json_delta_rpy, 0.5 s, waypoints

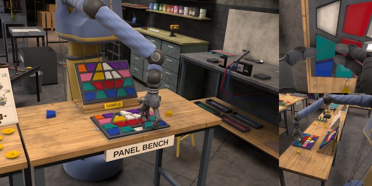R 969 -291 28, -1 0 -100, -97 24 1, 39, tips 0 -31 159, 15 31 160, -15 30 160. Base. Camera 1917 -1291 693, -68 65 -34, 68 74 6

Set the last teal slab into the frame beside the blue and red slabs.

{"arm": {"position": {"x": -0.2, "y": 0.0, "z": 5.1}, "rotation": {"roll": 0.0, "pitch": 0.0, "yaw": 0.2}, "grip": 0.30, "thumb": {"thumb_x": 0.0, "thumb_y": -4.1, "thumb_z": -0.3}, "index": {"index_x": 0.0, "index_y": 3.5, "index_z": 0.0}, "middle": {"middle_x": 0.0, "middle_y": 3.5, "middle_z": -0.1}}}
